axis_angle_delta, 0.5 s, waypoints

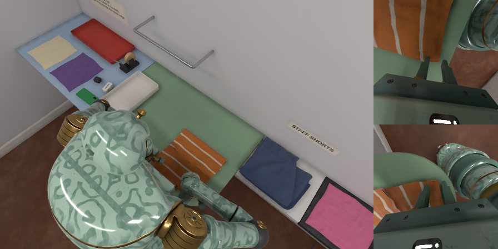R 212 -133 33, -1 0 -100, -100 2 1, 30. L 210 132 34, 1 1 -100, -100 1 -1, 30. Base. Camera 17 -284 1129, 39 33 -86, 64 -77 -1

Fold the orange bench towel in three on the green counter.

right position: 0.4 0.1 -1.9; rotation: 0.47 0.69 -0.55 0.1
left position: -0.2 0.1 -2.0
base: 0.0 0.0 0.0
